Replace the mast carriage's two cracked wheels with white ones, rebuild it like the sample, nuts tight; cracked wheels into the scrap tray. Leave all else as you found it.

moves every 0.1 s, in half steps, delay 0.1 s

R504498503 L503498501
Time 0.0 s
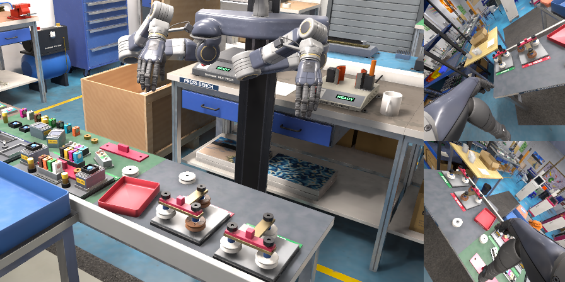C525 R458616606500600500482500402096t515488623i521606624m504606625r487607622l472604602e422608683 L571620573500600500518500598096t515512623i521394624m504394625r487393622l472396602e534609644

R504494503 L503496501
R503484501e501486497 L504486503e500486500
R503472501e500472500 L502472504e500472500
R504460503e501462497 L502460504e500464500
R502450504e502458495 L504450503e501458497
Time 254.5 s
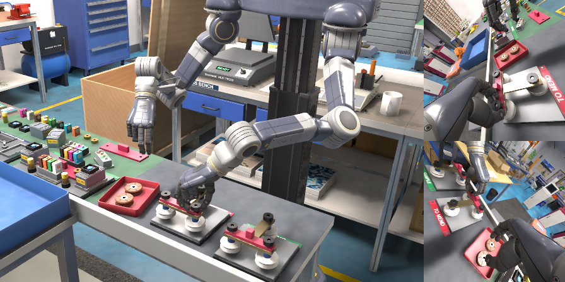C525 R457646547500600500494500400037t514521624i523573625m507573625r490540566l478539560e467636638 L495661494500600500598500480030t521476624i523429625m506431625r490458557l479460552e588615523

Lt496501500i500501500r500501506l500501502
L503500501r500501505l500500502
hold
Lr500500502
Lr500500501l500500502
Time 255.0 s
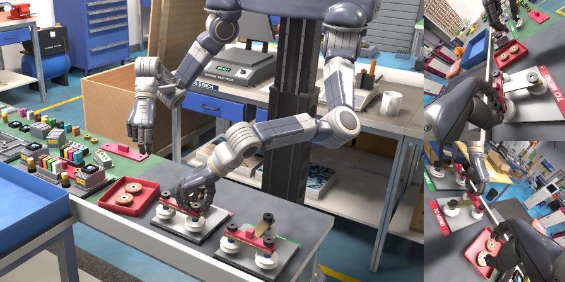C525 R457646547500600500494500400037t514521624i523573625m507573625r490540566l478539560e467636638 L495662494500600500598500480033t516478624i523429625m507429625r490460565l478461557e588616523

Lr500500501
hold
L503488501t499502500i500497500m500498500l501500501
L503468501l501500501
L513454501
L531454504t500501500
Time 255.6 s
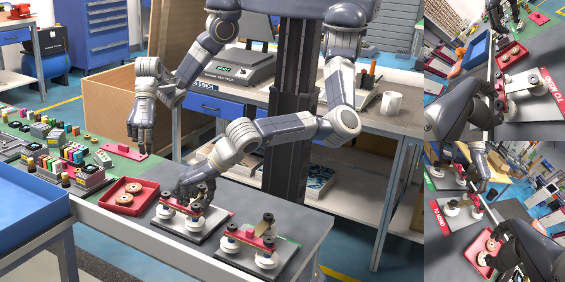C525 R457646547500600500494500400037t514521624i523573625m507573625r490540566l478539560e467636638 L497655494500600500598500480037t515479624i523427625m507427625r490460566l479461559e589614522

L557458504500496500500e551500494
L586466505500494500500e577510501
L606472507500492500500
L614480509502490499500
L606484507502492499500
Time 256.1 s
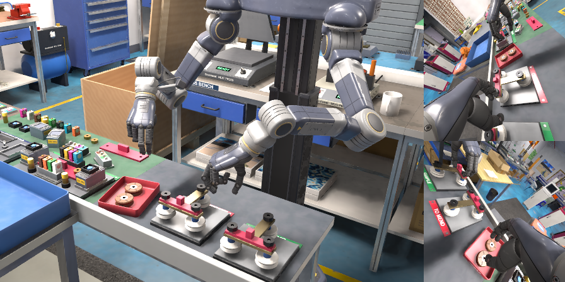C525 R458646547500600500494500400037t514521624i523573625m507573625r490540566l478539560e467636638 L520647495500600499599500487038t515479624i523427625m507427625r490460566l479461559e609619525

L591488506502494499500
L574494505502496499500
L557502504502496499500e539510520
L535504504
L517502504
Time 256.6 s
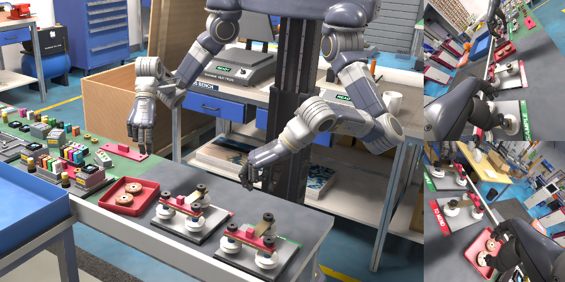C525 R458646546500600500494500400037t514521624i523573625m507573625r490540566l478539560e467636637 L538646496500600500600500491038t515480624i523427625m507427625r490460566l479461559e622623532

hold
hold
hold
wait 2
L499498503
hold
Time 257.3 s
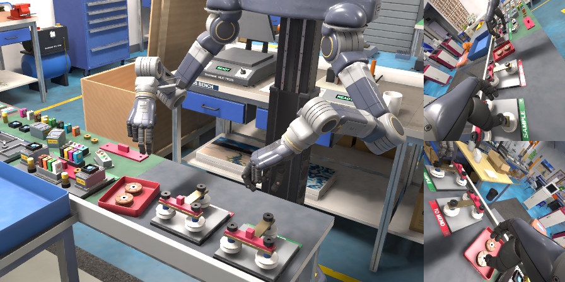C525 R458646546500600500494500400037t514521624i523573625m507573625r490540566l478539560e467636637 L538646496500600500600500491038t515480624i523427625m507427625r490460566l479461559e622623532

hold
hold
hold
hold
hold
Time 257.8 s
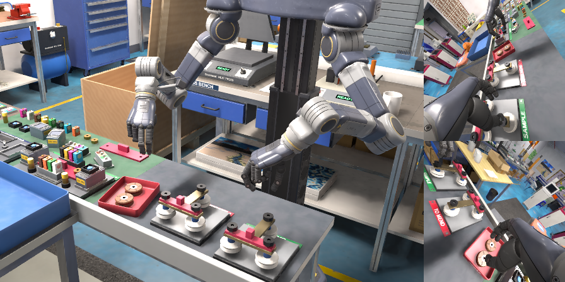C525 R458646546500600500494500400037t514521624i523573625m507573625r490540566l478539560e467636637 L538646496500600500600500491038t515480624i523427625m507427625r490460566l479461559e622623532

hold
hold
hold
hold
hold
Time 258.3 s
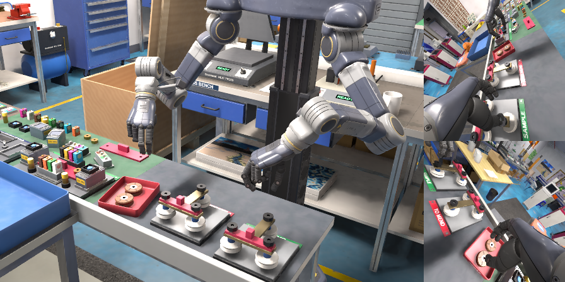C525 R458646546500600500494500400037t514521624i523573625m507573625r490540566l478539560e467636637 L538646496500600500600500491038t515480624i523427625m507427625r490460566l479461559e622623532

done
